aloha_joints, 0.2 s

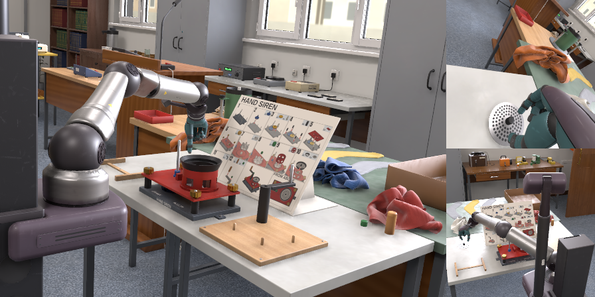R joints -46 70 -46 41 68 51 -45, 674 443 44, -1 0 -100, 62 79 -1, 22, tips 15 21 125, 15 73 126, 6 43 74, -10 40 66, -22 39 59. Torso joints 590. Base. Camera -405 -1067 489, 61 75 -23, 78 -61 8
[-0.810, 1.218, -0.799, 0.720, 1.195, 0.895, -0.784, 0.23, 0.015, 0.021, 0.125, 0.015, 0.073, 0.126, 0.006, 0.043, 0.074, -0.010, 0.040, 0.066, -0.022, 0.039, 0.059, 0.590, 0.000, 0.000, 0.000]

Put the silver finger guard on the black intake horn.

[-0.799, 1.260, -0.804, 0.655, 1.189, 0.881, -0.730, 0.23, 0.015, 0.021, 0.125, 0.015, 0.073, 0.126, 0.006, 0.044, 0.074, -0.010, 0.040, 0.066, -0.021, 0.039, 0.059, 0.590, 0.000, 0.000, 0.000]
